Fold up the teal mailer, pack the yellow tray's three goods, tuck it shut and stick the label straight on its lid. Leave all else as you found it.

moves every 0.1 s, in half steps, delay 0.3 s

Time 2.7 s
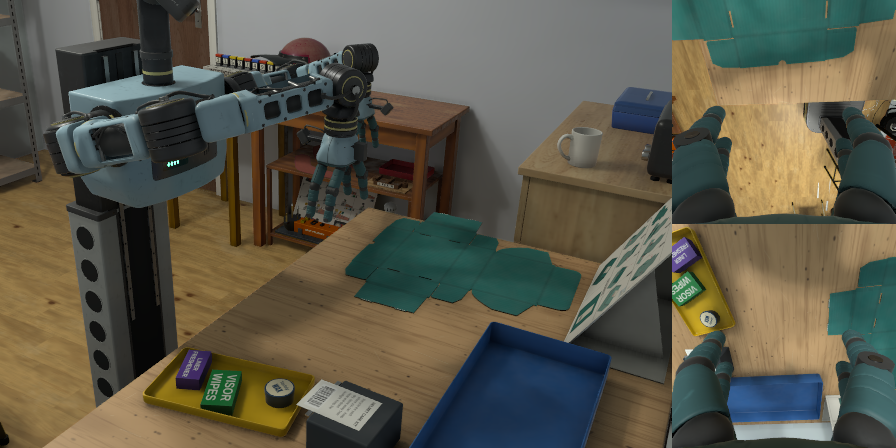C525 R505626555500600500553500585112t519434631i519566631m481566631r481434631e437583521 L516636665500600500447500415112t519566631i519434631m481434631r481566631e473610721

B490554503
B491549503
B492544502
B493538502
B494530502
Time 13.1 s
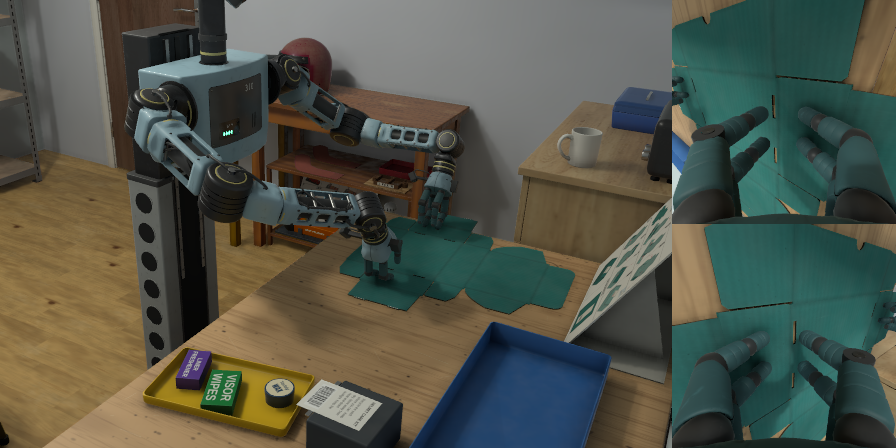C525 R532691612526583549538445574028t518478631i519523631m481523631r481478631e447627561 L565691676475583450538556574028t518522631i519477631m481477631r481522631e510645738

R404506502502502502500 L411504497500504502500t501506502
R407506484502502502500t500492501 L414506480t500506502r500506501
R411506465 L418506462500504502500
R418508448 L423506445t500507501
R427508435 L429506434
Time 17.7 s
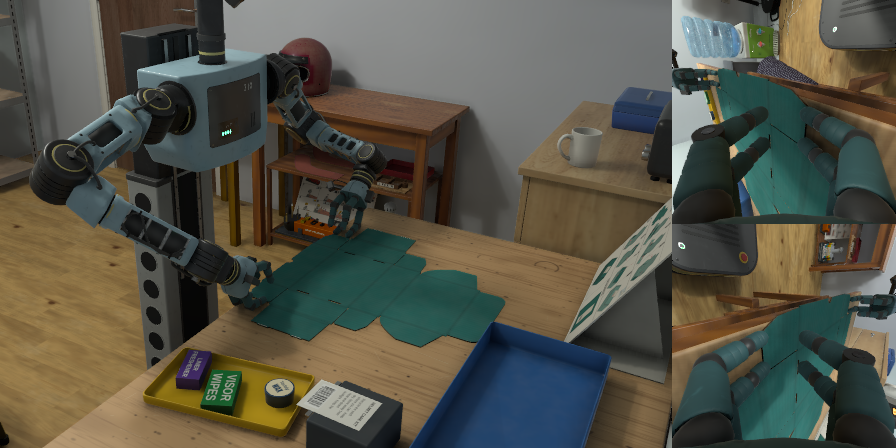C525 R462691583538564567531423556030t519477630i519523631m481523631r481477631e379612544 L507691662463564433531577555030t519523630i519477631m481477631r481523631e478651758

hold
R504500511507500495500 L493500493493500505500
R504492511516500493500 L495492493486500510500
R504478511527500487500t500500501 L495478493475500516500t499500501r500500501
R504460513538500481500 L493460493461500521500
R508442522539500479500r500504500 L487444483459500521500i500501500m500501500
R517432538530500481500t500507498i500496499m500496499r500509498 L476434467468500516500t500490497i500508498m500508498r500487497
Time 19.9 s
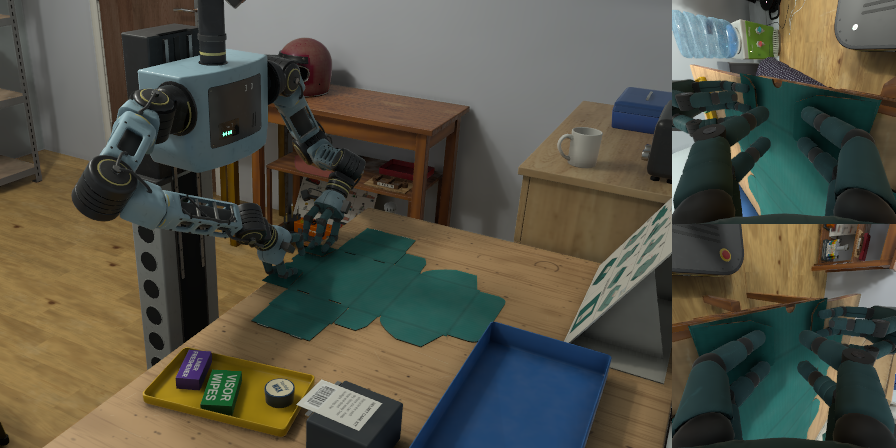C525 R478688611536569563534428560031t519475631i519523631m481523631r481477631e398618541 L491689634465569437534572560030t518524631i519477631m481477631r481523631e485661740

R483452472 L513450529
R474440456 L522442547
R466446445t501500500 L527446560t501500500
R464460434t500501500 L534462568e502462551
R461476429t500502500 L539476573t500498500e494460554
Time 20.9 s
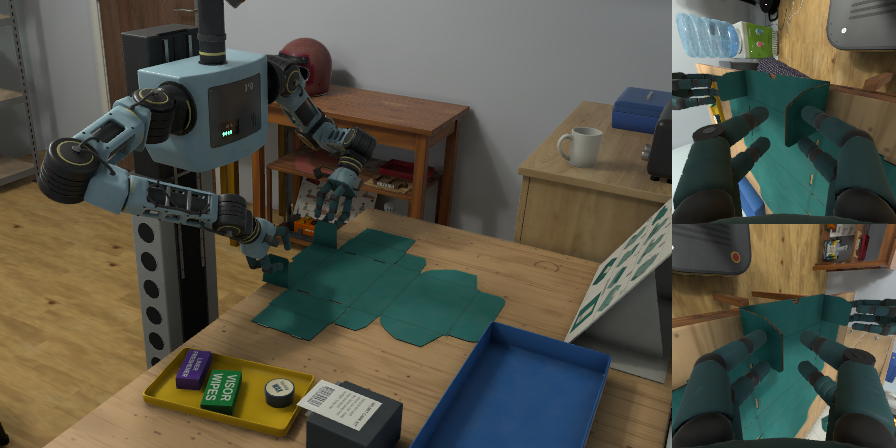C525 R469678596536570562534428561032t519476632i519523631m481523631r481477631e381610543 L500678649465569437534572560031t519524632i519477631m481477631r481523631e487652752

R607506386511500494500e599526484 L654506474489500504500
R613512389509500494500e612530491 L657510469489500504500
R616518394507500493500e626534500 L651518464491500502500
R618526406505502495500e636540512 L643528456
R615540420e641546527 L628540447498498500500
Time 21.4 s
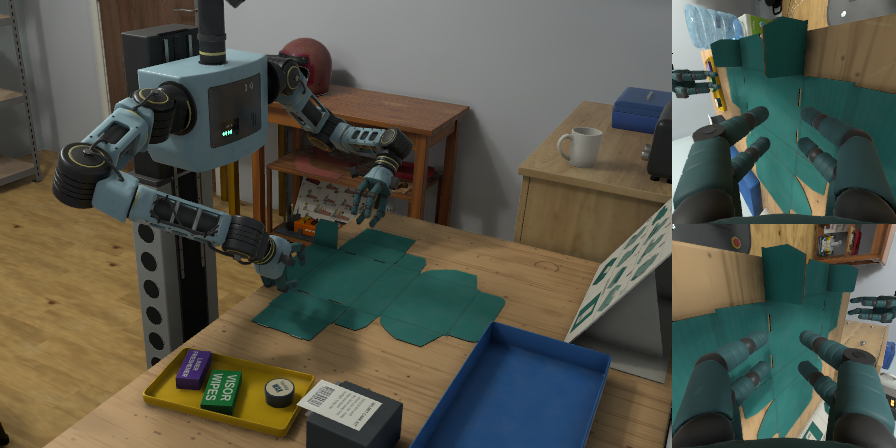C525 R482677574537565566532424557030t519477631i519523631m481523631r481477631e391613541 L525677649462565434531576557030t519524632i519477631m481477631r481523631e497653744

R594538445e624538532 L598536454
R557526470 L555524470
L523510488
hold
hold
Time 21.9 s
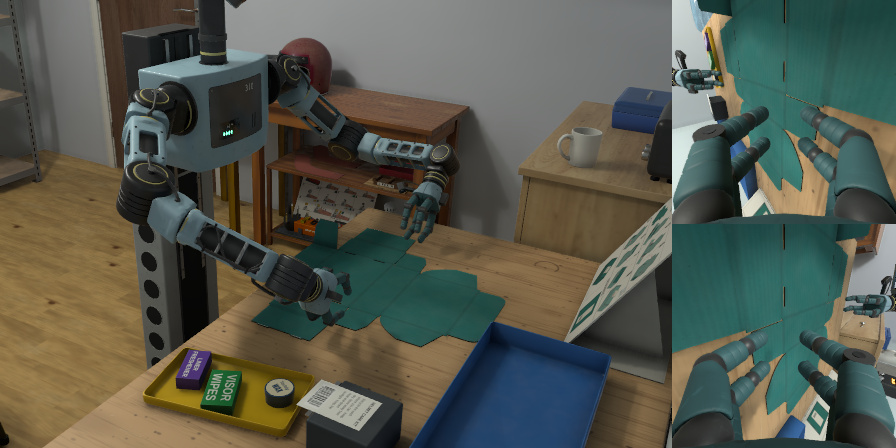C525 R505683554538561570530421553031t519477631i519523631m481523631r481477631e418621543 L553683640460561431529580553030t519524632i519477631m481477631r481523631e512651721

hold
hold
hold
R501514506498498500500 L496514499
R502530509498498502500e513524515 L494530499502500498500
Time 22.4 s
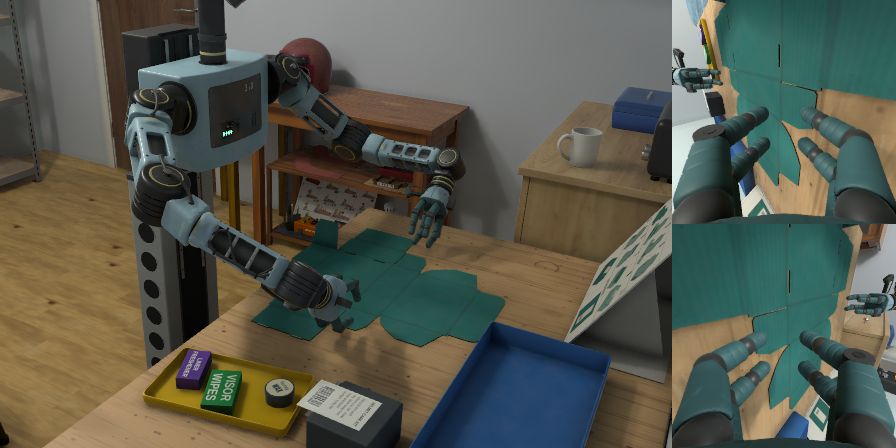C525 R508684553539561569530421553031t519477631i519523631m481523631r481477631e422622545 L556684638461561431530579554030t519524632i519477631m481477631r481523631e514650718

R506540513 L491540494
R505538515498500502500 L490538490502500498500
R508526520 L489526486
R508514520 L487514483
R507506518 L489504486
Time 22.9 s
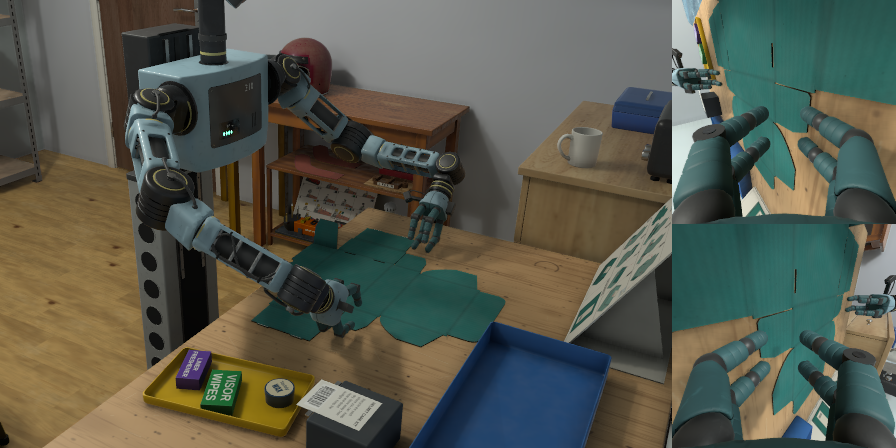C525 R509688554538562569530422554031t519477631i519523631m481523631r481477631e424624546 L556688637462562432530578554030t519524632i519477631m481477631r481523631e513650717

L490504488t500501500
hold
R504504513t500500501
hold
Lt500499500
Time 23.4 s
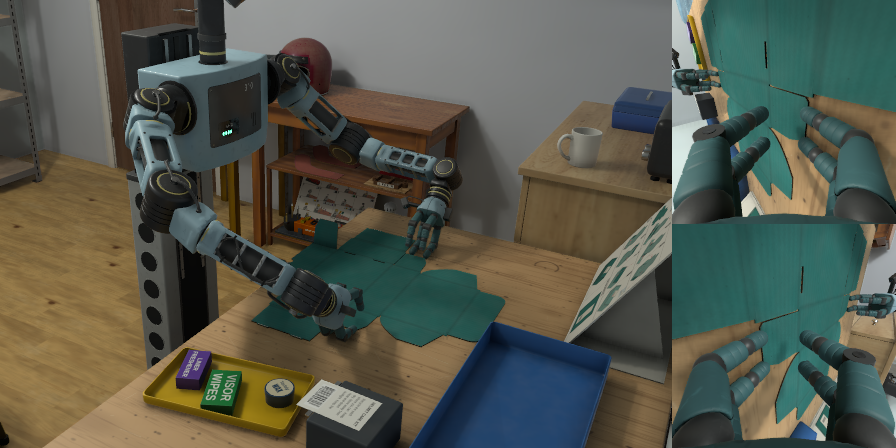C525 R510691556538563567531423555030t519477631i519523631m481523631r481477631e425626547 L555691636462563432531577555030t519524631i519477631m481477631r481524631e512651716

R504506513
hold
R504500513507500497500 L494500491493500503500r500499501
R502492511514500492500 L493492493486500508500
R504476511527500485500 L494476491473500513500
R505456515539498479500r500502500e503538517 L490456488459502521500
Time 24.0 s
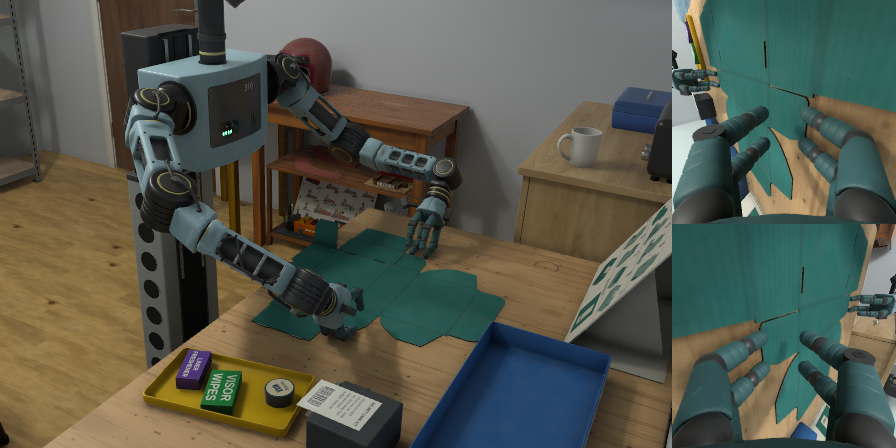C525 R510691556538564567531423556030t519477631i519523631m481523631r481477631e425626547 L555691635463564433531577556030t519524631i519477631m481477631r481523631e512651716

R509438526541498477500t499505500e499540518 L484438479459502523500t500495500r500495500
R518432546532498484500r500508499e493532513 L473432460468502516500t500492500r500492499
R530440567518500489500t499510499r500510499 L461440440t500491499r500491499
R539462583507500495500t500507500r500507499 L453462424493500505500t500495500r500494500
R543486586495500503500 L455486418506500499500r500501501
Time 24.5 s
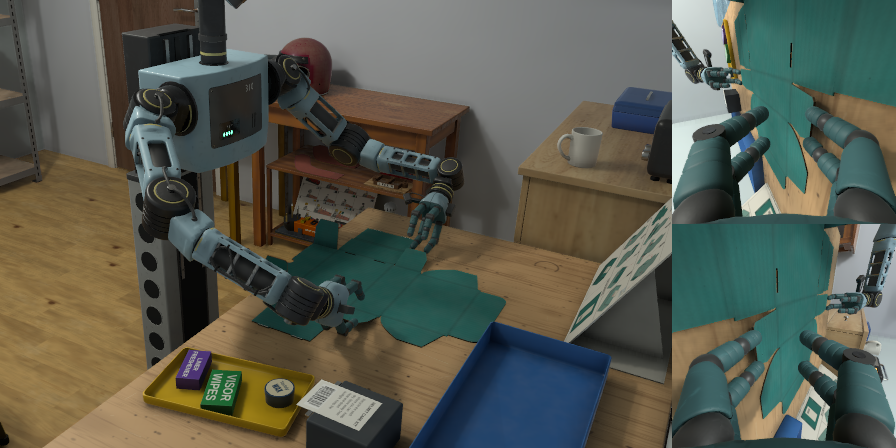C525 R510683556543548577523412542036t519471632i519523631m481523631r481471632e424630548 L555683635457547423523588541034t519528632i519477631m481477631r481528632e512652716

R543506584482500511500t500494502r500495502 L455506418518500491500t500507502r500506502
R541524583472500517500t500490503r500491503 L456524420529500485500t500510503r500510503
R538540577464500520500t500486504r500487504e537480507 L459540427536500480500t500514504r500513504
R536542568464500518500t500490502r500492502 L464540434536500480500t500507502r500511503
R526544558469500514500t500493501 L467546447530500483500t500503500r500506501
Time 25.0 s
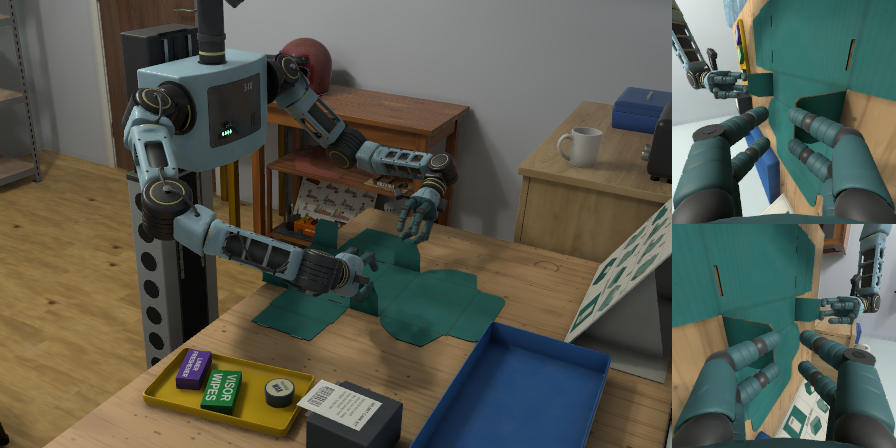C525 R519677571542549576524413543020t518487629i519523631m481523631r481487629e424631548 L546677620458549424524587542020t519513629i519477631m481477631r481513629e511653711

R518544546478500510500r500499500 L473544460521500488500r500502500
R513540529t501498500 L483540474t500499499r500500499
R507530516 L489528486r500499499
R502516509t500501499 L495516493
R497500504 L498500502
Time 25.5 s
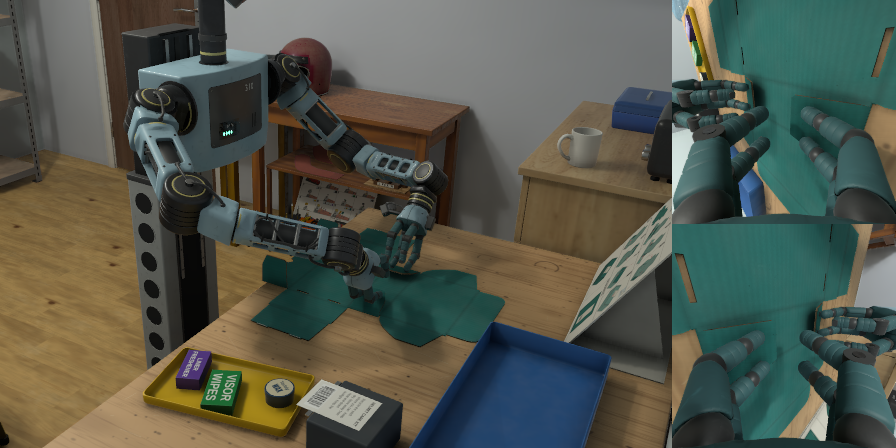C525 R525687583535569564533427560034t518473632i519523631m481523631r481477632e431628551 L539687608464569437534573560031t519524631i519477631m481477631r481525632e511652704

R494484497t500498500 L503482507
R489464484r500499500 L510462520
R480444466 L517444538r500501501
R469442449e468470474 L524442554
R463452438t500501500e466472475 L530452565
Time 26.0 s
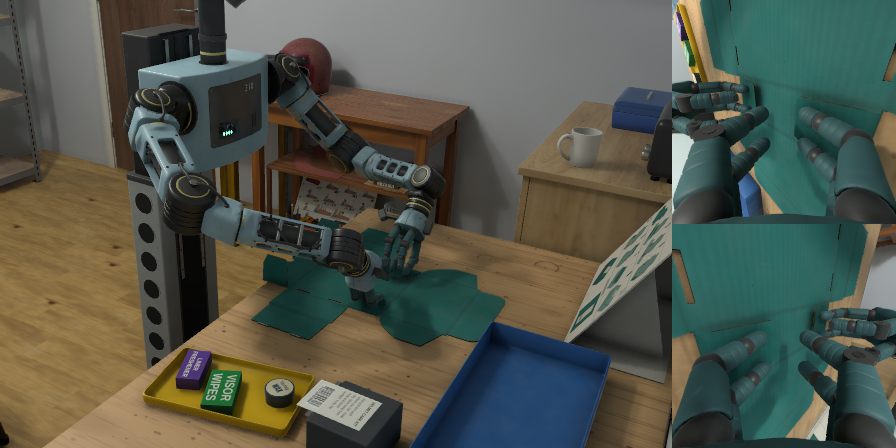C525 R526688584535570563534428561032t519476631i519523631m481523631r481477631e433629552 L539688608465570438534572561029t519522631i519477631m481477631r481523631e511653702

R460466431t500502500 L537466570
R461476427 L539476575
R446484429502500498500 L530484587498500502500
R419488432504500499500 L512490606496500501500
R390494434507500497500 L494496629493500503500
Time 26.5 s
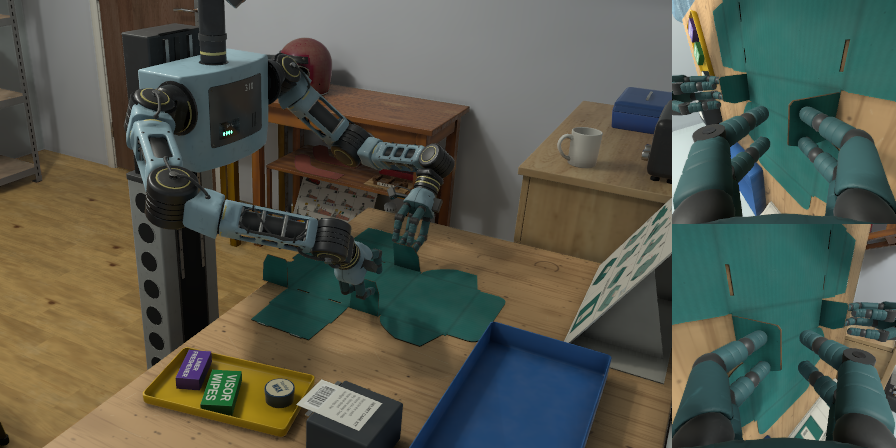C525 R519678572535570563534428561031t519476631i519523631m481523631r481477631e426624546 L546678619465570437534572561030t519523631i519477631m481477631r481524631e514650709

R365500438507500495500e388484477 L478502646493500505500
R351506437509500496500 L468506659491500506500
R345510438511500494500 L464510664491502506500
R360522445511498496500 L468522649491502506500
R390542459 L474542615493502505500
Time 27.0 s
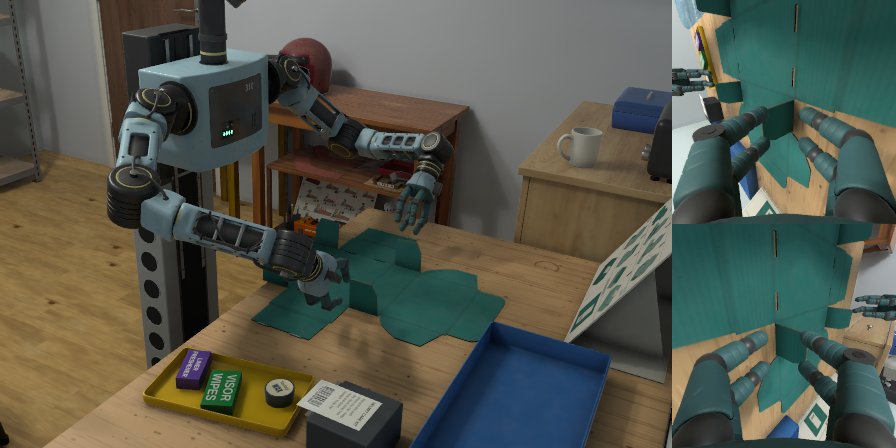C525 R499677558537567565532425558030t519477631i519523631m481523631r481477631e410622542 L547677643464566434532575558030t519523631i519477631m481477631r481524632e510651727

R428548472504498499500 L483548576
R462538485 L491536539
R483518495 L497518518
hold
R495500503500500500500
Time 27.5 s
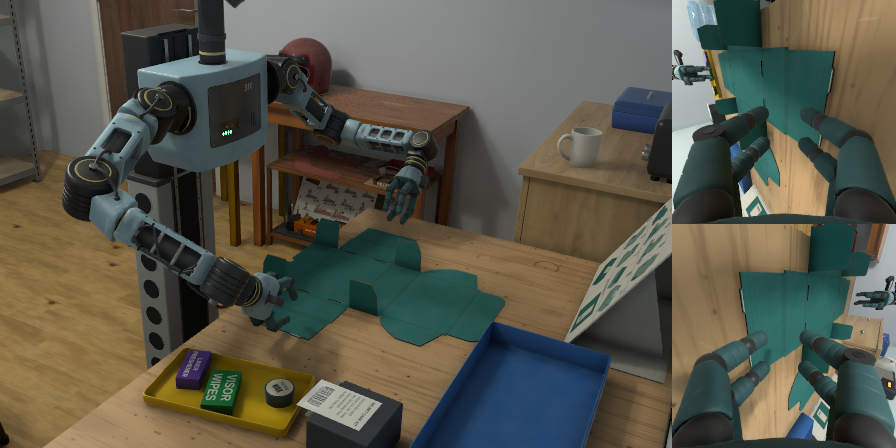C525 R476683549539562568530421554030t519477631i519523631m481523631r481477631e391619542 L542683669462561431530579554030t519523631i519477631m481477631r481524632e499649747

L498500502
R500502502 L498502500
R499514506 L498514500
R498528512498502502500 L498530500502502498500
R501536518 L497538495
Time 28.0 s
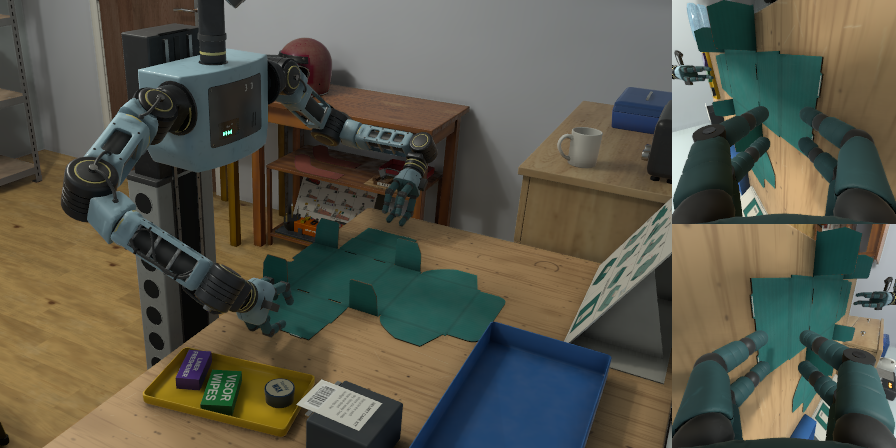C525 R474684549538562569530421554030t519477631i519523631m481523631r481477631e391619542 L542684670462562431530579554030t519523631i519477631m481477631r481524632e498649748

R504536521498502502500 L496536491502502498500
R506526522 L490526486
R508514520 L489514484
R507504516 L490506486
R506502513 L492504490
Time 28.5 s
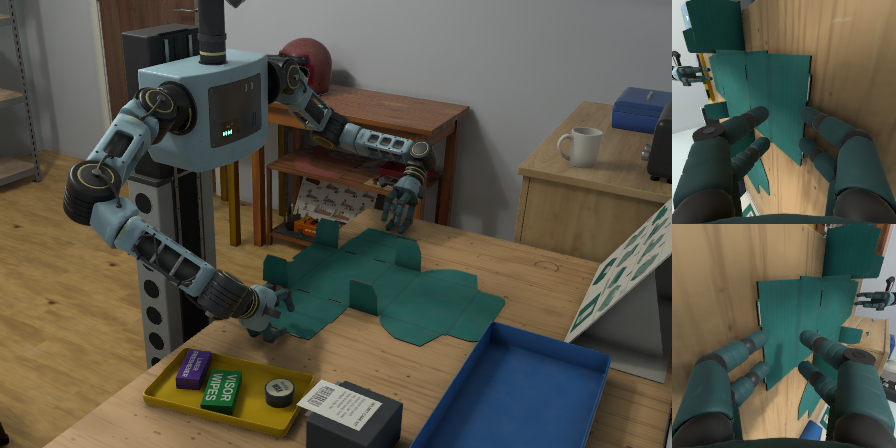C525 R475691551538563568531422554030t519477631i519523631m481523631r481477631e391621543 L542691669461563432531578554030t519523631i519477631m481477631r481524632e498651746

hold
hold
R504504511
hold
Lt500500501
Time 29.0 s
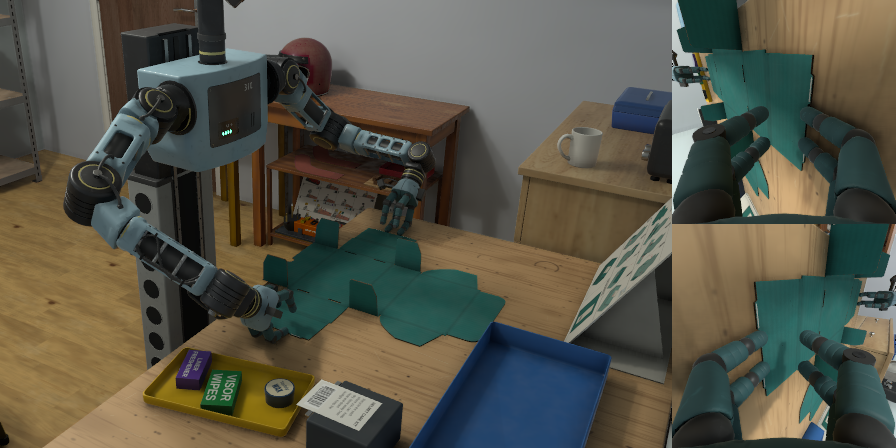C525 R475691553538564567532423555031t519477631i519523631m481523631r481476631e392621543 L541691667462564433532577555030t519523631i519477631m481477631r481523631e498651745

Rt500500501 Lr500499500
R504498511509500496500 L493500493493500505500
R504490511516500491500r500501501 L493490493484500509500
R504474511527500485500 L494474491473500515500
R505454515539500479500t500503500e508510502 L490456488459500521500t500498500
R511440527539500477500 L484442479459500521500t500495500
R520436543530498481500t500509499r500509499 L475438463468500516500t500491499r500491499
R531444561t499510499r500510499 L466444445t500489499r500490499
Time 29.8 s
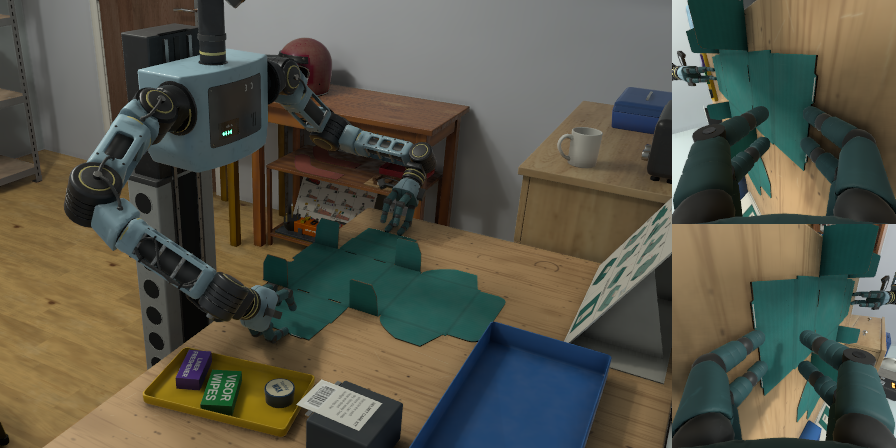C525 R476690553540559570529419551035t519473632i519523631m481523631r481473632e392622543 L541690667460559430529581551034t519527632i519477631m481477631r481527632e498652745

R539458575513498494500t499508500r500508499 L459460429t500492499r500492499
R535474570 L462474434t500499501
R530484557t500495502r500495502 L468484445t500505502r500505502
R516496534500500500500t500492502r500492502 L482496468500500500500t500507503r500507503
R499506504493500503500t500490502r500491502 L496506497507500497500t500509503r500509503
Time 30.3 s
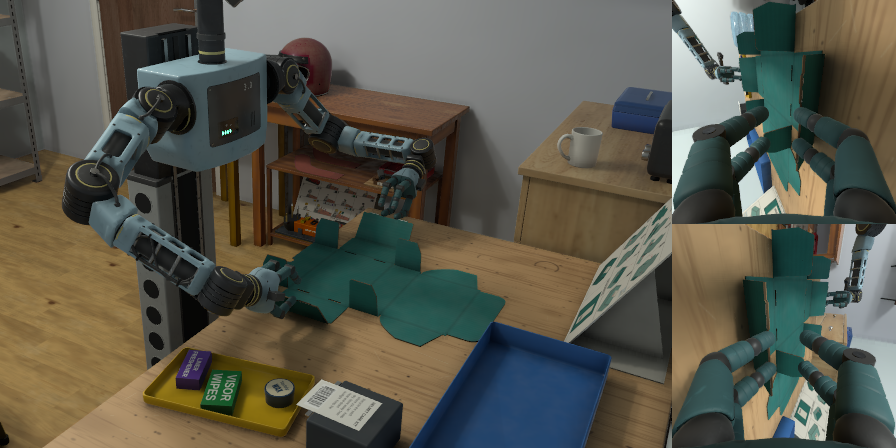C525 R479677559545542579521409537022t518485629i519523631m481523631r481485629e391621543 L537677661455542421522591537022t518515629i519477631m481477631r481515629e497653743

R484518477484500507500t500489502r500490502 L511518527516500493500t500510503r500510503
R474534456475500514500t500488503r500489503 L522534545525500486500t500512503r500511503
R471536452468500518500t500486503r500487503 L525538552532500484500t500513503r500513503
R474530454468500518500t500484504r500484504 L524530547534500482500t500516503r500516503
R480512466470500517500t500482504r500483504 L518514536529500485500t500518503r500517503
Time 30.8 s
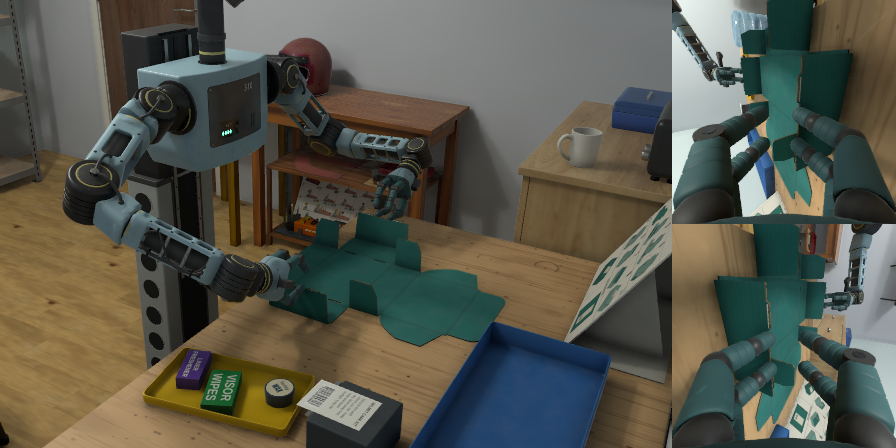C525 R482675564544544578522410539022t518485629i519523631m481523631r481485629e391621543 L535675656455545422522589539022t519515630i519477631m481477631r481515630e497654742

R488492477477500512500t500484503r500485503 L512492523521500488500t500515503r500515503
R508466489484500507500t500493501r500494501 L516466501514500490500t500505501r500505501
R536446501487500506500t500505499r500504499 L520446469512500492500t500494499r500496499
R549450507491500504500t500509499r500508499 L521448453509500496500t500491499r500492499
R541468508t500508499 L515466462t500493499r500493499
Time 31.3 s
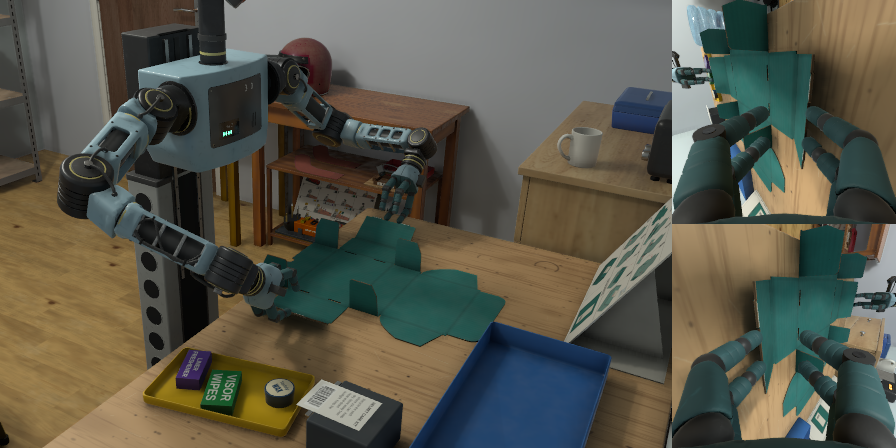C525 R477680554538564567532423555038t518469633i519523631m481523631r481470632e389617542 L540680665461564434532577556037t519531632i519477631m481477631r481529632e499649747

R520484504t500504499e515494497
Rt500502499r500502499 Lt500499499
hold
hold
hold
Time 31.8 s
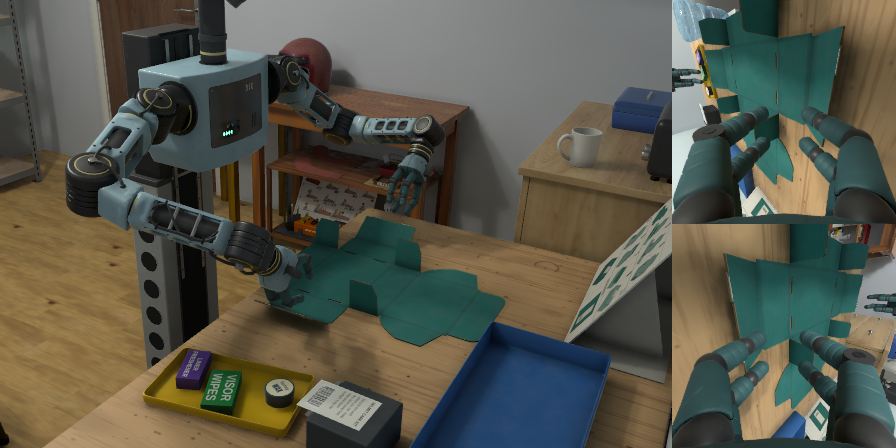C525 R484672554535569563534428560031t518476632i519523631m481523631r481476632e393616541 L544672659464569438534572560031t519524632i519477631m481477631r481524632e506647742

hold
hold
R508494532486500508500t500488500i500512500m500512500r500488500 L501498476509500494500t500512500i500488500m500488500r500511500
R520488565470500517500t500476500i500524500m500524500r500476500 L502494445523500486500t500523500i500476500m500476500r500523500
R537482607454500526500t500467500i500534500m500534500r500466500 L506492405539500477500t500524500i500475500m500475500r500525500
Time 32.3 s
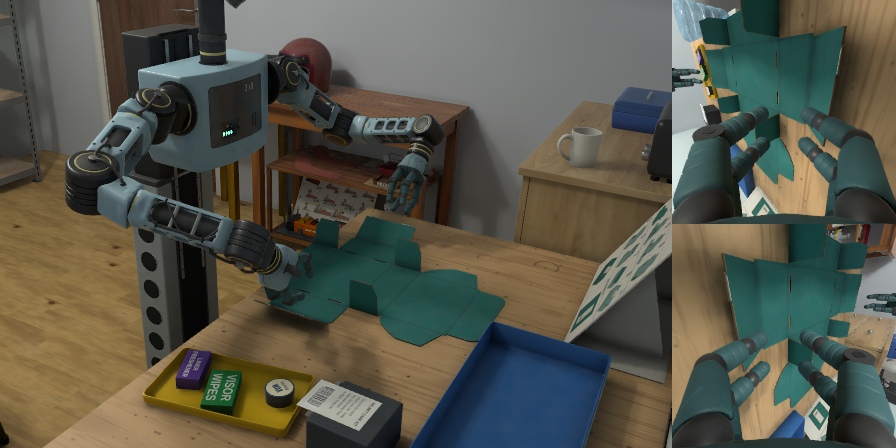C525 R484672555536569563534428560030t518477631i519523631m481523631r481477631e393615541 L544672659464569438534572560030t519523631i519477631m481477631r481524632e506647742

R549480636443500532500t500476500i500528499m500528499r500472500 L507490379550500471500r500518499
R556486653439500531500t500485499r500483499e636496504 L497494375562498465500i500491499
R557496658439500529500e666494517 L485498385567498460500
R552516655444502526500e684498541 L474504403569498458500
R541538646449502523500i500501500m500501500e681504563 L471512419562500461500e534450366
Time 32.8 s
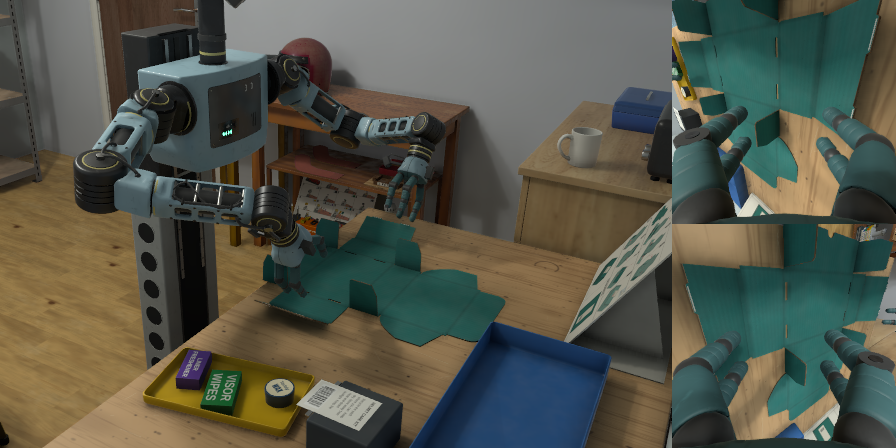C525 R489670569525585547542447574091t518446632i519553632m481553632r481447632e399614540 L544672647471583452541556572078t519548631i519454632m481454632r481546632e513646731

R524574631457502520500 L476526445546500470500e518462404
R510604610466500516500 L486542469528500481500e507480442
R499616579478500510500 L492546486512500490500
R495610548487500506500 L497540495
R495582524 L498526500
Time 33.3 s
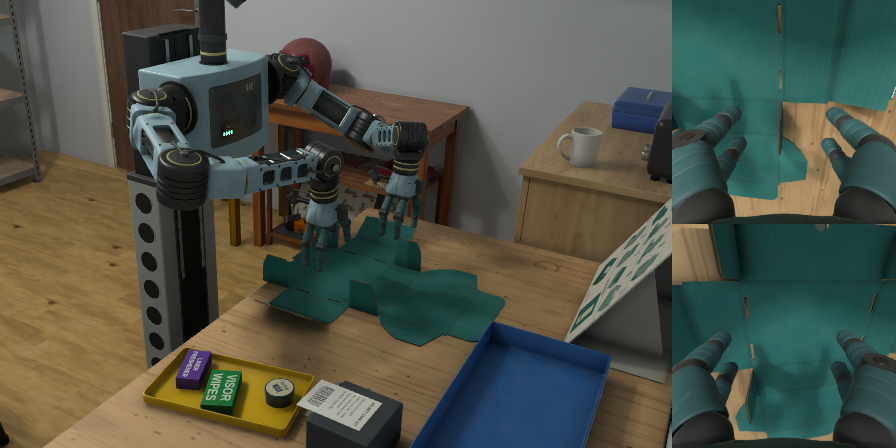C525 R499676599505599510549488586104t518440631i519560631m481560631r481440631e435615548 L541674628496600494550507586083t519550631i519450631m481451631r481550631e522638702

R494554509 L498512500500500500500
R497528504
hold
R496518499
hold
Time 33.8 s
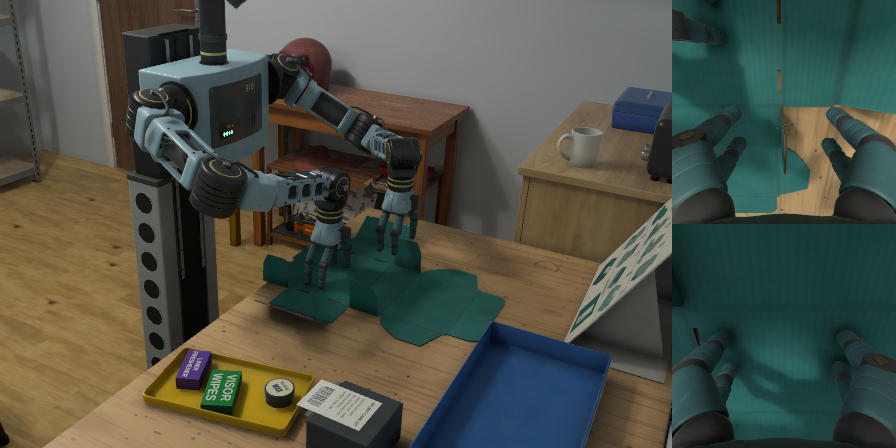C525 R500695609500600500550500587105t518440631i519561631m481561631r481440631e446623558 L540682626500600500550500587083t519550631i519450631m481451631r481550631e522638700

Rt501501501 L500500500
hold
Rr500501501
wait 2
L502500498
Rt500502501
hold
L500498500
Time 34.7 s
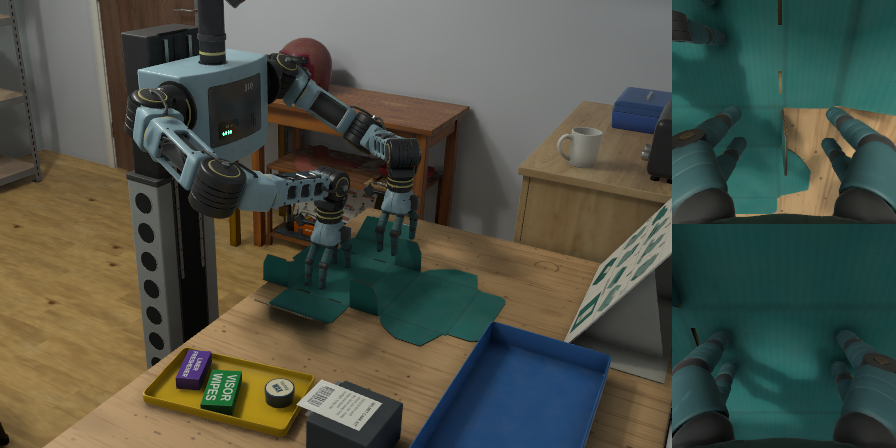C525 R500695609501600500549500587105t519439631i519560631m481560631r481440631e446623558 L540682626500600500550500587083t519550631i519450631m481451631r481550631e522639699

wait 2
Ri500499501 Lm500513501r500487501
hold
Lm500513500r500487500
Lm500513499r500487499
Lm500513499r500487499
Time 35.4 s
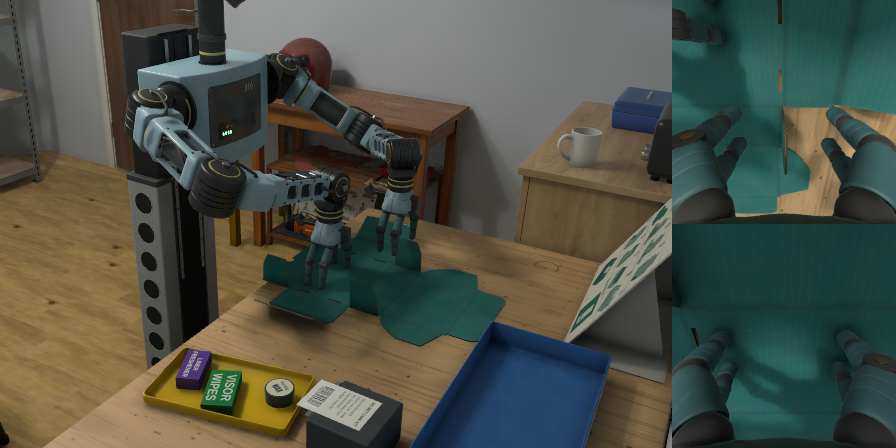C525 R500695609500600500549500587105t518439631i519560631m481560631r481440631e446623558 L540682626500600500550500587083t519550631i519450631m481453632r481548631e522638699

Lm500513498r500487498
Lm500513498r500487498
Rt501503500 Lm500513497r500487497
Lm500512496r500488496
Lm500512496r500488496
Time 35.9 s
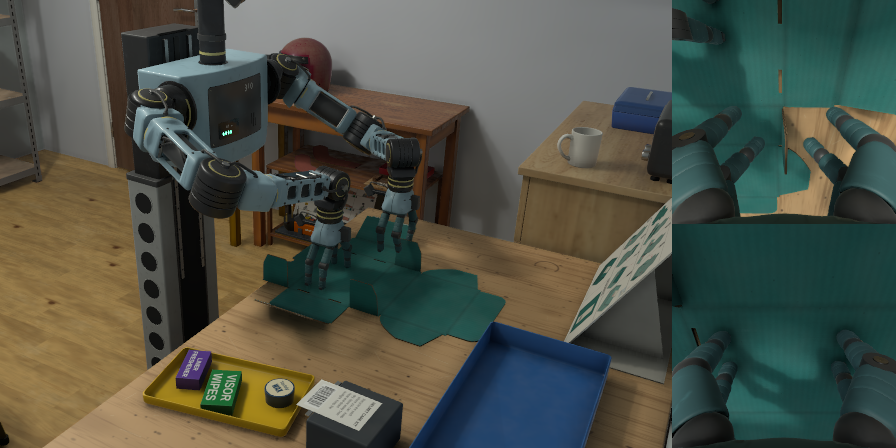C525 R500695609500600500549500587105t518440631i519560631m481560631r481440631e446623558 L540682626500600500550500587083t519550631i519450631m481473631r481528631e522638699

Lm500512495r500488495
Rm500499501 Lm500511495r500489495
Rt500502501 Lm500511494r500489494
Lm500511494r500489494
L491502502497500493500
